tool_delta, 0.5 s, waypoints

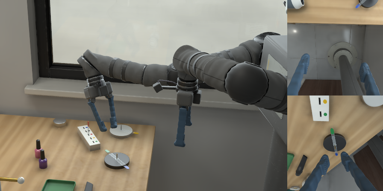R -104 883 1554, 30 87 -39, 79 0 61, 30. L 154 769 1329, 0 100 0, 24 0 97, 124. Camera 1012, 1 43 90, 100 -3 0

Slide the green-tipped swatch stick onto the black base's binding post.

done
